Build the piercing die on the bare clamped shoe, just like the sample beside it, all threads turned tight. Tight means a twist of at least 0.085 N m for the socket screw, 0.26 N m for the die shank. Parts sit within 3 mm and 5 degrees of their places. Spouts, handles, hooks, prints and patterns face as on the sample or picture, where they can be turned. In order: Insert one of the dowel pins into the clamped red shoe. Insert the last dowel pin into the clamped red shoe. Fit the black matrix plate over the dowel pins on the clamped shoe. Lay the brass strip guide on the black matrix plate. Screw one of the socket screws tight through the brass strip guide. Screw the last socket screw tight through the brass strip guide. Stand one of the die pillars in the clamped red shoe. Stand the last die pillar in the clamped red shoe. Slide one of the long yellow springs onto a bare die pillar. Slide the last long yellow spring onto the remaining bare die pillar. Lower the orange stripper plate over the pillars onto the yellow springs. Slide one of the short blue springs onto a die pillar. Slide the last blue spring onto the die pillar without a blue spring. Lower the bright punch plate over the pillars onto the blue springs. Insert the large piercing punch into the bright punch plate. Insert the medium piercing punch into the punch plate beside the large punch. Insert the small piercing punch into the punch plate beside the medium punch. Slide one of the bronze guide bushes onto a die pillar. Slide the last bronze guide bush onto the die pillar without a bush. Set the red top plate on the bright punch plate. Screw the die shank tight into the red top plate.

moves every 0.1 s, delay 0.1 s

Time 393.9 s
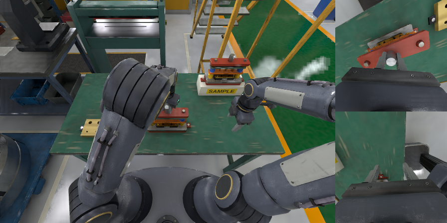C556 R574645331500600500500500400067e585538270 L499651353500600500416500554026e486546291 E500556

L499500499500558500500
L499500499500557500500
L499500499500559500500
L499500499500559500500
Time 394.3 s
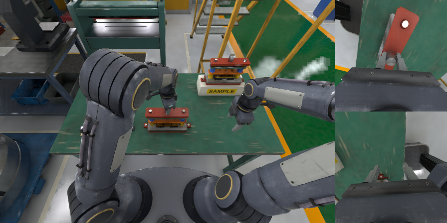C556 R575645331500600500501500400067e585538270 L499651353500600500481500598026e477544295 E500556

L499500499500558500500
L499500498500558500500
L499500498500557500500
L499500498500558500500
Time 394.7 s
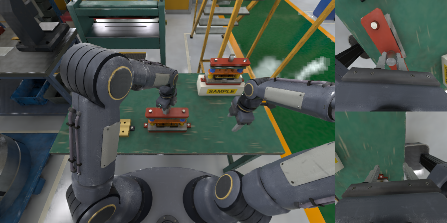C556 R575645331500600500500500400067e585538270 L499651353500600500560500580026e469544299 E500556

L499500498499558500500
L499500498499559500500
L499500498500557500500
L499500498500558500500
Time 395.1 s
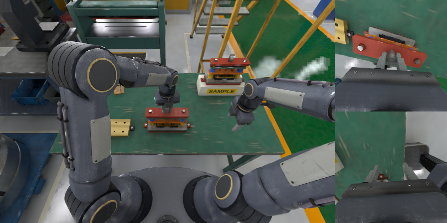C556 R575645331500600500500500400067e585538269 L499651353500600500600500499026e459545304 E500556

L498500498499559500500
L498500498499558500500
L498500498500559500500
L498500498500557500500
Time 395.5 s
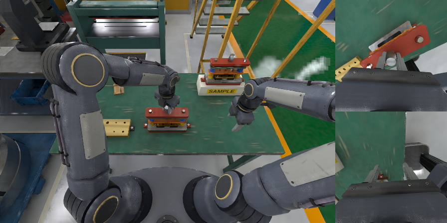C556 R575645331500600500500500400067e585538269 L499651353500600500566500425026e452548308 E500556

L498500498500558500500
L498500498500559501500
L498500499500558501500
L498500499500557500500
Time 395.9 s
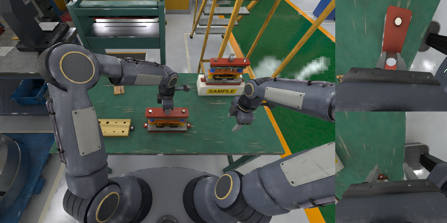C556 R575645331500600500500500400067e585538269 L499651352500600500489500401026e446551312 E500556

L498500499500557500500
L498500499500559500500
L498500499500559500500
L498500499500558500500
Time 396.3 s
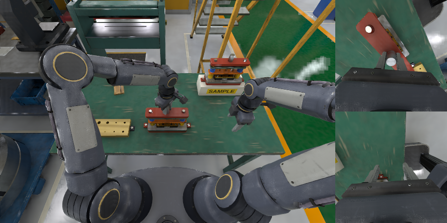C556 R575645331500600500500500400067e585538269 L499652352500600500419500441026e441555316 E500556

L498500499500557500500
L498500499500557500500
L499500499500557500500
L499500499500558500500
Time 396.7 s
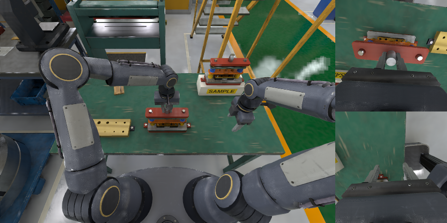C556 R575645331500600500500500400067e585538269 L499652352500600500400500509026e437559318 E500556

L499500499500555500510
L499500499500535500508
hold
L499500499500502500500
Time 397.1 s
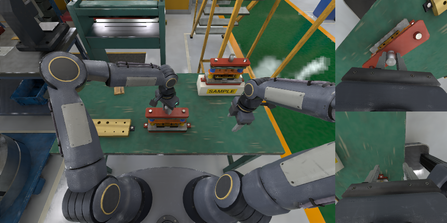C556 R575645331500600500500500400067e585538269 L499652352500600500431500573026e434563321 E500556

hold
hold
L500499499500496500500
L500499499500477500500
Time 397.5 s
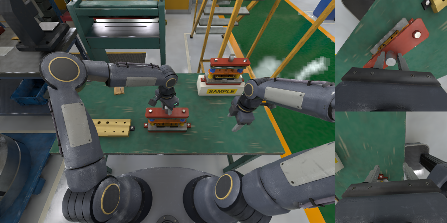C556 R575645331500600500500500400067e585538269 L499652352500600500431500573034e434563321 E500556

L499499499501456500500
L499499499501444500500
L500499499500443500500
L500499499500441500500
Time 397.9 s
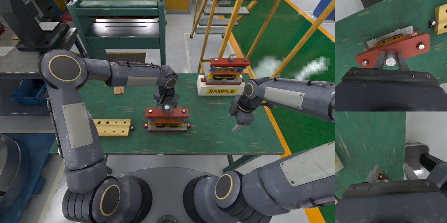C556 R575645331500600500500500400067e585538269 L499652352500600500402500520034e438558318 E500556

L500499499500442500500
L499499499500441500500
L499500499500442500500
L499499499501442500500
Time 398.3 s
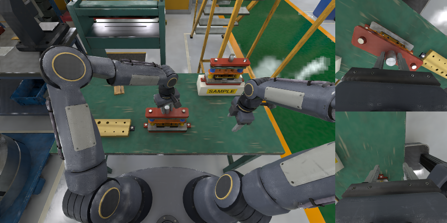C556 R575645331500600500500500400067e585538269 L499652353500600500420500440034e443554314 E500556

L499499499501443500500
L499499498500442500500
L499500499500443500500
L500499499500442500500
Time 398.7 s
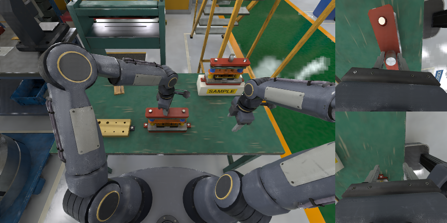C556 R575645331500600500500500400067e585538270 L499652352500600500479500402034e447550311 E500556

L500499499500441500500
L499499499500443500500
L499500499500442500500
L499500499500442500500
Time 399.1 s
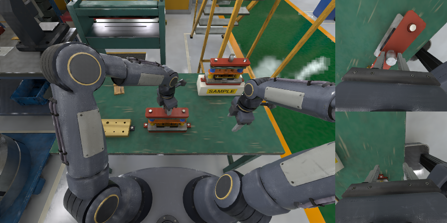C556 R575645331500600500500500400067e585538270 L499652353500600500566500425034e455547307 E500556

L499499499500442500500
L499499499500442500500
L500499499500443500500
L499500499500441500500
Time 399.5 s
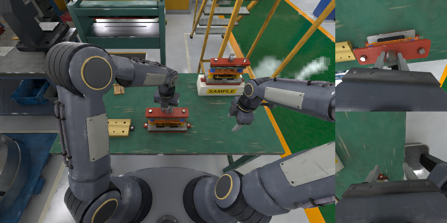C556 R575645331500600500500500400067e585538270 L499652352500600500600500498034e462545303 E500556

L499499499501441500500
L499499499501442500500
L500499499500442500500
L499500499500441500500
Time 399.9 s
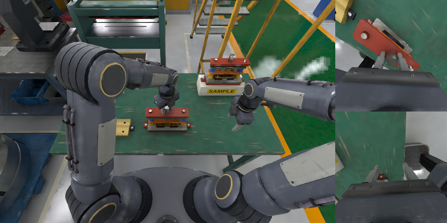C556 R575645331500600500500500400067e585538270 L499652353500600500576500565034e468544300 E500556

L499500499500441500500
L499499499500442500500
L499499499500442500500
L499499499501441500500
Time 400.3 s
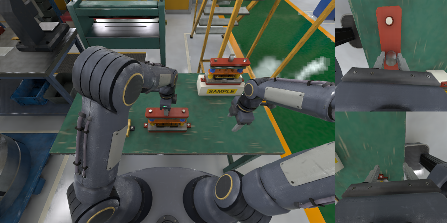C556 R575645331500600500500500400067e585538270 L499652353500600500504500600034e476544296 E500556

L499500498501441500500e519504491
L499500498500443500500
L499500499500446500500e524508491
L499499500500466500500
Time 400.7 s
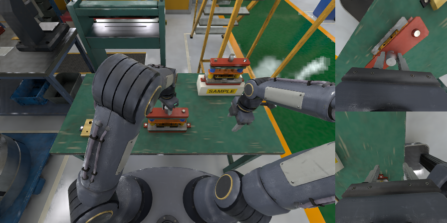C556 R575644331500600500501500400067e585538270 L499652352500600500428500569034e484546292 E500556

L499499499500486500500
hold
L499500499500500500465
hold
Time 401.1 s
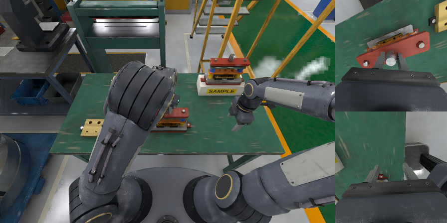C556 R575645331500600500500500400067e585538270 L499652353500600500410500544034e489547290 E500556

hold
hold
hold
hold
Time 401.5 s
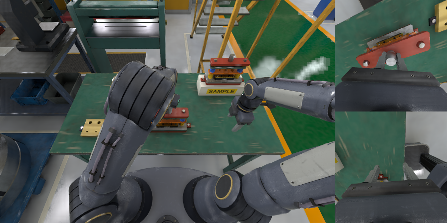C556 R575645331500600500500500400067e585538270 L499652353500600500410500544027e489547290 E500556

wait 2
L499499499500522500500
L498499499500544500500
L498499499500554500500
L499499499500555500500
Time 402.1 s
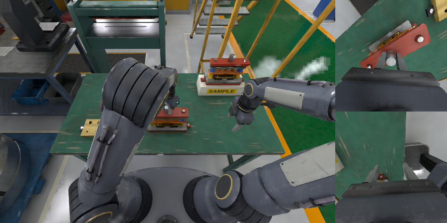C556 R574645331500600500500500400067e585538270 L499652353500600500434500575027e483545292 E500556

L499499499500554500500
L499499499500554500500
L499499499500555500500
L499499499500556500500
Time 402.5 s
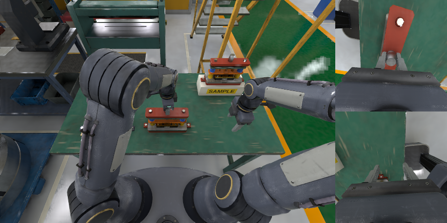C556 R575645331500600500501500400067e585538270 L499652353500600500495500600027e477544295 E500556

L499499499500554500500
L499499499500556500500
L499499499500555500500
L499499499500555500500
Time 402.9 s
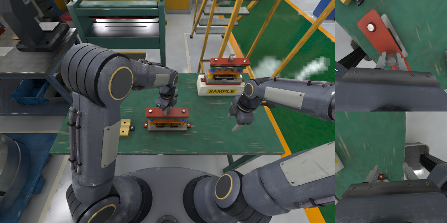C556 R575645331500600500500500400067e585538270 L499652353500600500568500573027e469544299 E500556

L499499499500554500500
L499499498500554500500
L498499498500554500500
L498499499500555500500
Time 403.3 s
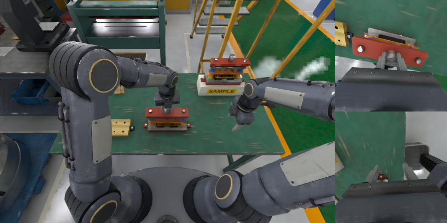C556 R575645331500600500500500400067e585538269 L499652352500600501600500495027e460545304 E500556

L498499499500555500500
L499499499500554500500
L499499499500554500500
L499499499500555500500
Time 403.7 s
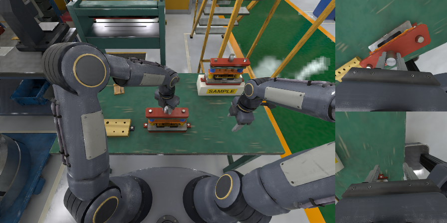C556 R575645331500600500500500400067e585538269 L499652353500600500574500433027e455547307 E500556

L498499499500555501500
L498499499500555500500
L498499499500555500500
L498499499500554500500
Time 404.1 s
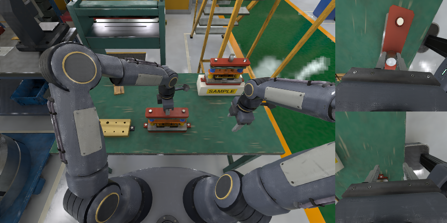C556 R575645331500600500500500400067e585538269 L499652353500600500504500400027e449550311 E500556

L498499499500555500500
L498499499500555500500
L499499499500555500500
L499499499500554500500
